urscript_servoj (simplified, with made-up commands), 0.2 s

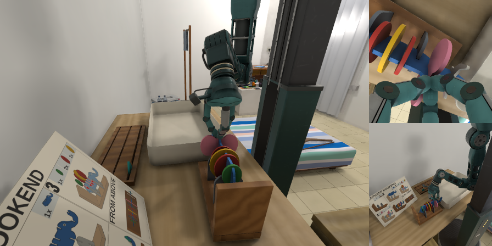R joints -62 -13 134 22 -87 150, 165 247 169, 0 0 -100, 13 -99 0, 0, tips 0 -6 152, 5 3 152, -5 3 152. Torso joints 783. Base. Camera 230 681 404, 8 -90 -42, -100 -7 -2
servoj([-1.0801, -0.2286, 2.3370, 0.3841, -1.5144, 2.6152])
rq_move(255)
set_thumb([0.000, -0.006, 0.152])
set_index([0.005, 0.003, 0.152])
set_middle([-0.005, 0.003, 0.152])
set_torso([0.783])
set_base([0.000, 0.000, 0.0000])

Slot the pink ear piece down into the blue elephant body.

servoj([-1.0809, -0.2268, 2.3285, 0.3838, -1.5088, 2.6131])
rq_move(205)
set_thumb([0.000, 0.016, 0.136])
set_index([-0.022, -0.013, 0.129])
set_middle([0.023, -0.013, 0.129])
set_base([0.000, 0.000, -0.0001])
